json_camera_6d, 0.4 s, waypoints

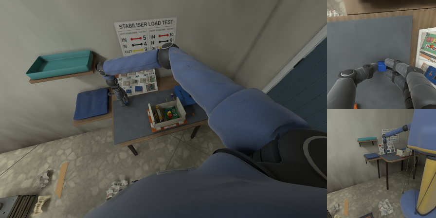R -343 -55 988, 8 53 84, -13 -83 54, 14, tips 0 -19 176, 15 18 178, -15 18 178. Base. Head -17 53. Camera 1586, 0 -60 -80
{"arm": {"position": [-0.343, -0.055, 0.988], "rotation": [-0.988, 0.155, -0.008, -0.134, -0.831, 0.540], "gripper": 0.014, "thumb": [0.000, -0.019, 0.176], "index": [0.015, 0.018, 0.178], "middle": [-0.015, 0.018, 0.178]}, "base": [0.000, 0.000, 0.000], "head": [-0.298, 0.920]}

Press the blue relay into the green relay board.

{"arm": {"position": [-0.343, -0.056, 0.986], "rotation": [-0.988, 0.155, -0.008, -0.135, -0.831, 0.540], "gripper": 0.001, "thumb": [0.000, -0.004, 0.170], "index": [0.015, 0.007, 0.174], "middle": [-0.015, 0.007, 0.174]}, "base": [0.000, 0.000, 0.000], "head": [-0.300, 0.920]}
